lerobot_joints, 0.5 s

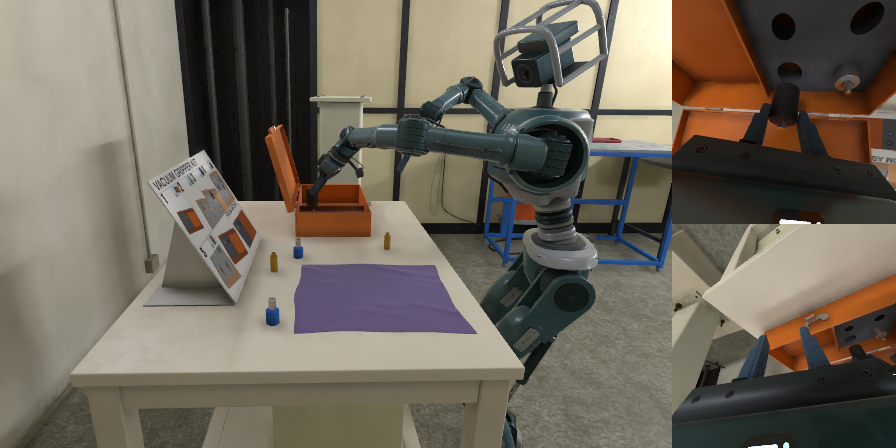R joints 133 49 -124 129 -92 67 -104, 426 -189 169, 42 0 -91, 0 100 0, 44. L joints 97 7 -104 59 -107 61 -122, 681 18 118, 58 -3 -82, 5 100 0, 38. Torso joints 399. Base. Camera 279 1324 441, 23 -92 -31, -97 -25 1
{"right_j1.pos": 133.3, "right_j2.pos": 49.3, "right_j3.pos": -123.7, "right_j4.pos": 128.6, "right_j5.pos": -92.5, "right_j6.pos": 67.4, "right_j7.pos": -103.9, "right_grip.pos": 40, "left_j1.pos": 97.1, "left_j2.pos": 6.6, "left_j3.pos": -103.9, "left_j4.pos": 59.3, "left_j5.pos": -106.5, "left_j6.pos": 60.5, "left_j7.pos": -122.3, "left_grip.pos": 35, "t1.pos": 399.0, "forward.pos": 0.0, "left.pos": 0.0, "turn_left.pos": 0.0}

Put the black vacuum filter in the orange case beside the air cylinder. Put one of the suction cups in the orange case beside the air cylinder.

{"right_j1.pos": 133.2, "right_j2.pos": 49.2, "right_j3.pos": -123.8, "right_j4.pos": 128.6, "right_j5.pos": -92.5, "right_j6.pos": 67.4, "right_j7.pos": -103.9, "right_grip.pos": 40, "left_j1.pos": 93.6, "left_j2.pos": 6.4, "left_j3.pos": -105.9, "left_j4.pos": 59.7, "left_j5.pos": -109.7, "left_j6.pos": 57.3, "left_j7.pos": -119.4, "left_grip.pos": 25, "t1.pos": 399.0, "forward.pos": -0.1, "left.pos": 0.1, "turn_left.pos": 0.0}
